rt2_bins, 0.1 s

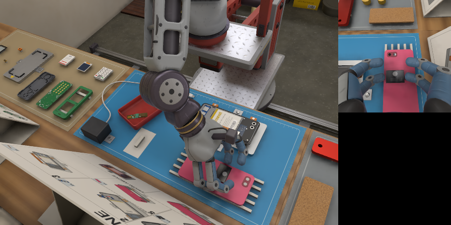R 834 329 830, -1 57 -82, 100 1 0, 43, tips 18 -29 131, 18 30 130, -18 29 131, -18 -29 130. Camera 1123 428 1404, -50 -42 -76, -52 84 -12

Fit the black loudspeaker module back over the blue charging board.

0 128 128 128 128 128 128 203 128 131 128 128 126 128 128 125 128 128 131 128
